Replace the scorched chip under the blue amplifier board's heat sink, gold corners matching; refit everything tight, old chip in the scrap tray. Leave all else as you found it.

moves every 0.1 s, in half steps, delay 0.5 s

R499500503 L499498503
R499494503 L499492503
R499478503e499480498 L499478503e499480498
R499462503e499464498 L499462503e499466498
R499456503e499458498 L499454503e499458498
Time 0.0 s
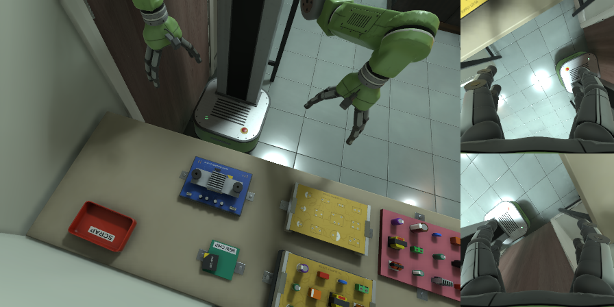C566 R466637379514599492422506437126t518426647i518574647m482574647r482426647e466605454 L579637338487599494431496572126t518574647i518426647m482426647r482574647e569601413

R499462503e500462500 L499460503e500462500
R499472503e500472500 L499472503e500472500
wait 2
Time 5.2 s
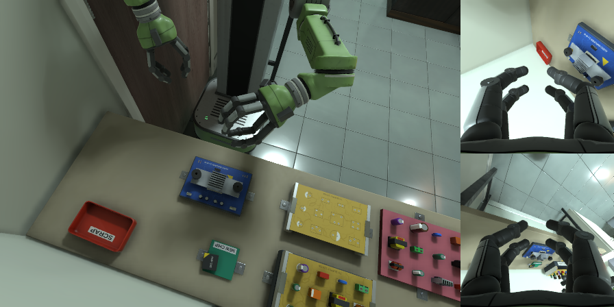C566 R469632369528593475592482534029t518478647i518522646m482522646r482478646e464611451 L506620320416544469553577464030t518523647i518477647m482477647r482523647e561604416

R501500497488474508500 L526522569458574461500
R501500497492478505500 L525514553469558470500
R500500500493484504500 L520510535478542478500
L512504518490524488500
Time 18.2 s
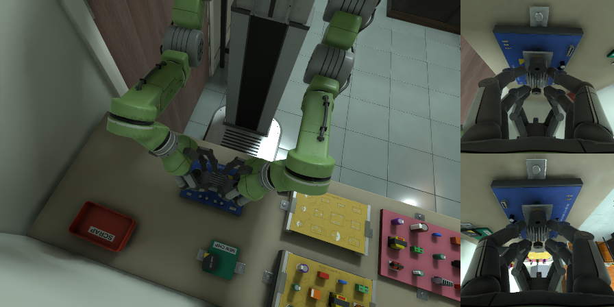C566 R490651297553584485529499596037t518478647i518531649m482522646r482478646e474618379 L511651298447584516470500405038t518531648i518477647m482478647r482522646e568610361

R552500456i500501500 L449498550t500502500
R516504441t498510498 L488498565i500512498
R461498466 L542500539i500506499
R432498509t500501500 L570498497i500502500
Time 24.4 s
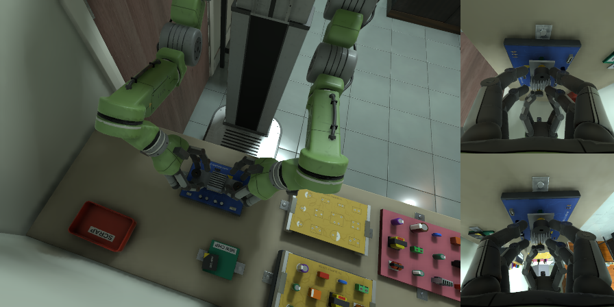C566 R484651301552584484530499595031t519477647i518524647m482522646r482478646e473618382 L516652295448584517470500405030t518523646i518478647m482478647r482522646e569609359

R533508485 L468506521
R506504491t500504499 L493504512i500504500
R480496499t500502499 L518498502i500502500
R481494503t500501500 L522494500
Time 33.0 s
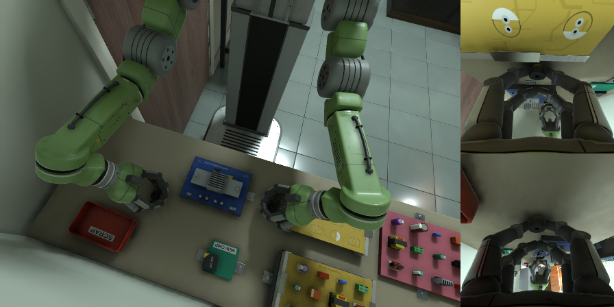C566 R462660289554584494512500599019t518482646i518518646m482505641r482495641e459607363 L535661283448584516471500404019t518517645i518482646m482496641r482505641e575610350

R502500503500504500500t500499500i500501500m500501500r500499500 L499500503500504500500t500501500i500499500m500499500
R502500503500504500500t500499499i500501499m500501499r500499499 L499500503500504500500t500502500i500499500m500499500r500501500
R501500502500506500500t500499500i500502499m500501499r500499499 L499500503500504500500i500498499m500498499r500501499
Rt500495500i500505500m500508501r500492501 L502500503500506500500t500505500i500495500m500492501r500507501
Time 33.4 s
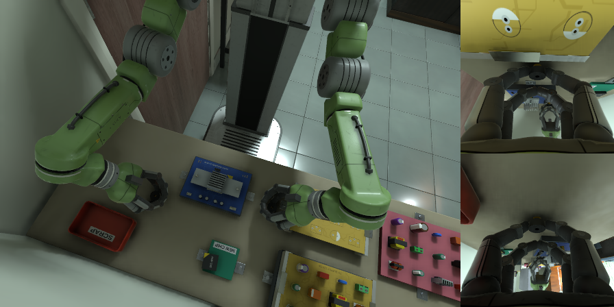C566 R461660288554584494512500599020t517482646i518518646m482505641r482495641e459607363 L535661283448584516470500405020t518518645i518482646m482495641r482506642e575610350

R501498502500504500500t501489500i500510500m500516503r500484503 L501498502500506500500t500513500i500487500m500481503r500518503
R501494502500504500500t501491501i500508501m500517504r500483504 L501494502500504500500t500516500i500481500m500476504r500524504
R501476502500504500500t501496500i500505500m500514503r500486503 L499478503t500510500i500482499m500480503r500520503
R502460503501506502500t500501501m500508502r500492502 L498456504499500498500t500504501i500493500m500487502r500512502
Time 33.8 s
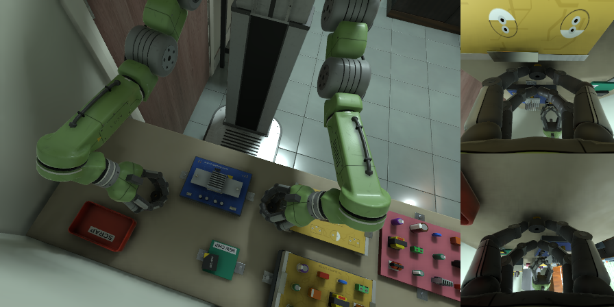C566 R461661288554584492516500599026t517479646i518521646m482508642r482492642e460608364 L535661283449584518467500406026t518521646i518479646m482493642r482508642e574609349

R502456503513520513500m500505501r500495501 L485430510496498486500i500501501r500506501
R501460502526536521500 L466418518491498472500
R498462501530548528500 L438438529488498467500m500498500r500502500
R496466501528550532500 L414468540488498467500i500501500
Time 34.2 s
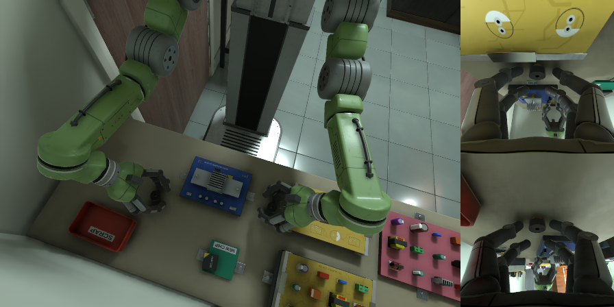C566 R462659288553584490519499598043t518470646i518529646m482524645r482476646e460609365 L535659283449584520464500407056t518535646i518463646m482472645r482529646e574608348

R492466498525552531500 L402486543490496466500
R487470499523554531500 L400494542489496464500
R483472497518552531500 L403508542487496466500
R483476497514550532500 L412520541487496470500
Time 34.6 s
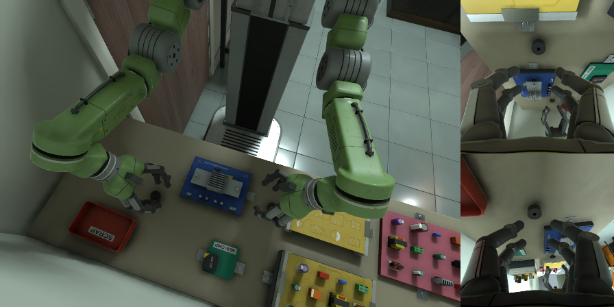C566 R461650288539592492542490590041t518472647i518529646m482528646r482472646e464606365 L528645286463592514466500406056t518536647i518464647m482465646r482535647e569602351

R486482500509540525500 L442532528491498479500
R491490501504526517500 L476540514494500487500
R497494499501512509500 L496540505
L501528502
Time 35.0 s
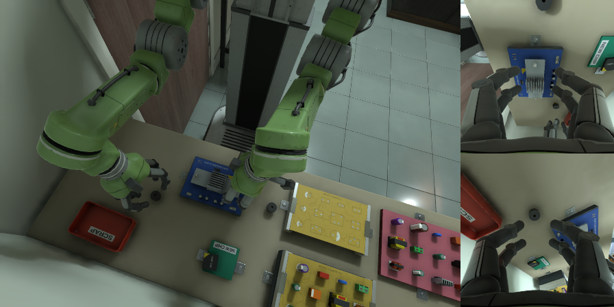C566 R458644288515599497575491565041t518472647i518529646m482528646r482472646e468601362 L508645294489599505469501405056t518536647i518464647m482464646r482535647e556600354

L504514502
R501498504500500500500 L501504502
R501498504 L501500502
hold
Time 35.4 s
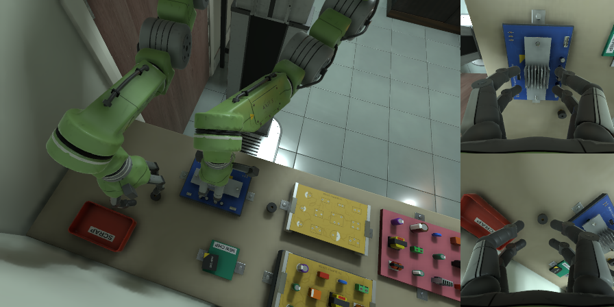C566 R455642287500600500588500547041t518472647i518529646m482528646r482472646e471599360 L500653298500600500470500405056t518536647i518464647m482464646r482535647e550602355

hold
hold
Rt500497501i500502501m500503501r500497501
Rt500486503i500513503m500513503r500487503
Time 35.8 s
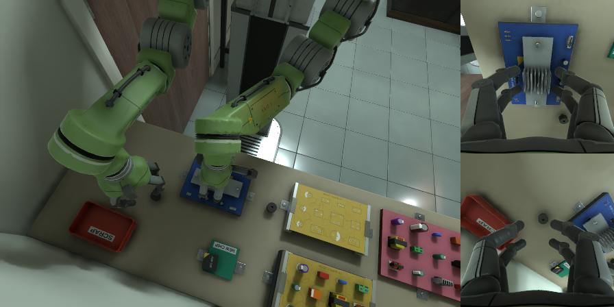C566 R455642287500600500588500547041t518472647i518529646m482528646r482472646e471599360 L500655298500600500470500405056t518536647i518464647m482464646r482535647e550603356

R501498502t500472503i500529503m500529503r500471503
Rt500465500i500538500m500538500r500462500
Rt500471497i500533497m500533497r500467497
Rt500482497
Rt500489498i500508498
hold
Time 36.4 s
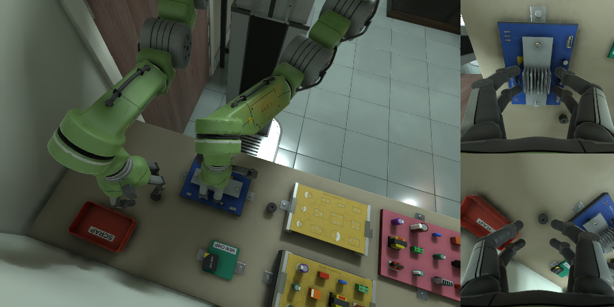C566 R455642287500600500588500547057t518463649i518536648m482536649r482464649e471599360 L500655298500600500470500405056t518536647i518464647m482464646r482535647e550604356

Rt500498499
Rt500501500
Rt500507500i500494500m500494500r500505500 Lt500494500i500505500m500505500r500495500
R501498502500496500500t500512500i500489500m500489500r500511500
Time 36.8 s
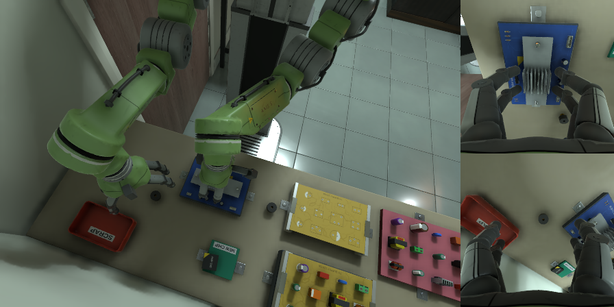C566 R455642287500600500588500547126t518429647i518573647m482572647r482428647e471599360 L500655298500600500470500405056t518536647i518464647m482464646r482535647e550604356

R501498502500494500500t500511500i500488500m500488500r500511500 Lt500494500i500505500r500495500
R502498503501494502500t500509499i500489499m500489499r500511499 Lt500494500i500505500m500505500r500495500
R502500503500494500500t500506500i500489500m500489500r500511500 Lt500494500i500505500m500505500r500495500
R501498502500494500500t500506500i500489500m500489500r500511500 Lt500497500i500506500r500495500
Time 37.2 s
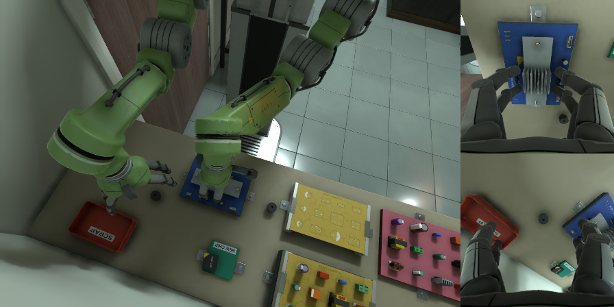C566 R455642287500600500588500547126t518427647i518572647m482572647r482427647e471599360 L500655298500600500470500405054t518535647i518465647m482465646r482535647e550604356

R501498502500496500500t500506500i500488500m500488500r500512500 Li500502499m500501500r500499500
R501498502500496500500t500507499i500488497m500488497r500511498 Lt500488496i500515495m500514496r500486496
R502500503500494500500t500508500i500488493m500488493r500511494 Lt500479492i500529489m500528490r500472489
R502498503500494500500t500508500i500487487m500487487r500512488 Lt500472489i500537484m500537485r500464484
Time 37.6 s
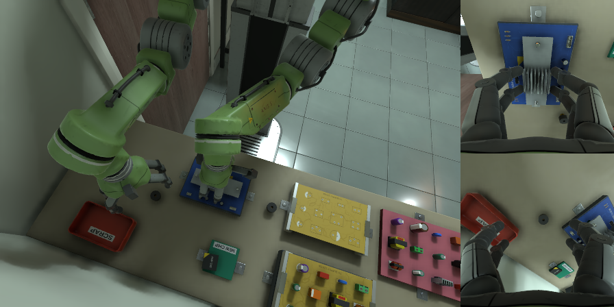C566 R455642287500600500586500551101t518441647i518557647m482557647r482442647e471599360 L500655298500600500470500405042t518528647i518470647m482470646r482529647e550604356

R502498503500496500500t500509498i500488487m500488487r500513486 L501492502m500536485
Rt500509494i500489491m500490491r500511490 L501482502t500474490r500466486
R501498502t500509491i500490496m500490496r500510495 L501472502
Rt500510487i500492498r500509498 L502466503499500503500
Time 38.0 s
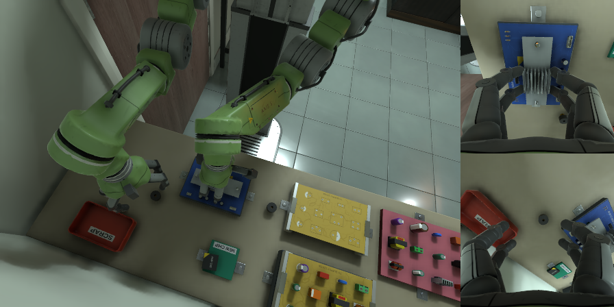C566 R455642287500600500584500554077t518449646i518542644m482542644r482457645e471599360 L500655298500600500470500405039t518526647i518471646m482472646r482527646e550604356

Rt500511489i500495499m500494499r500506499 L509454499497500507500
Rt500509494 L521436491494498516500
Rt500507498i500499500 L539426479491498523500
Rt500506499 L560430468490500525500
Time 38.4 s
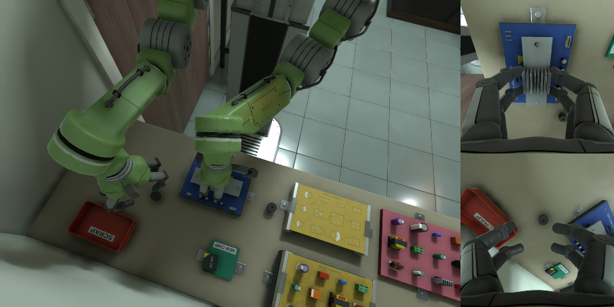C566 R455642287500600500583499556051t518461641i518528631m482528631r482471631e471599360 L500652298500600500470500405038t518526646i518472646m482472646r482526646e550602356

R514498503t500502500 L573440459490500525500
R532498505t500503500 L578446456490500525500
R554498510498502501500 L579450453489500524500
R578498513498506501500 L579452453489500524500
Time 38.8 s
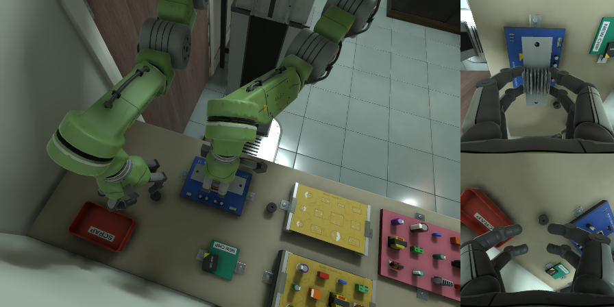C566 R454642287500600500583499556034t518473631i518523630m482522630r482477631e471599360 L504639295489599495471493405038t518526646i518472646m482472646r482526646e555600357

R594498515500506500500 L578454456490500525500
R599498516502506499500 L577454457489500524500e537504483
R601500515502506499500 L567460463490498521500
R601502515500506500500 L547470474493498514500
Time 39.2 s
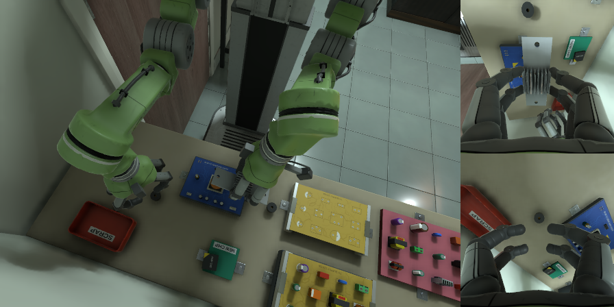C566 R463642288500600500584500555029t518477631i518522630m482522630r482477630e474600362 L521626284469594487474478406038t518526646i518472646m482472646r482526646e565600358

R595510514500506500500 L526484485497500509500
R586520515 L509492496
R566528514501504497500
R537534509
